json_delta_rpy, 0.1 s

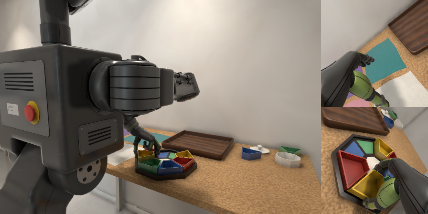R 407 8 53, -2 -1 -100, 63 -78 0, 68, tips 15 6 124, 24 89 125, 6 89 125, -10 42 56, -22 42 51. L 546 198 210, 0 0 -100, -100 0 0, 96, tips 15 12 123, 21 -106 124, 4 -106 125, -13 -107 122, -28 -104 102. Base. Camera -263 -453 386, 86 49 -14, 50 -87 1

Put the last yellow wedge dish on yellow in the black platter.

{"right": {"position": {"x": -0.3, "y": -0.2, "z": -2.5}, "grip": 0.56}}
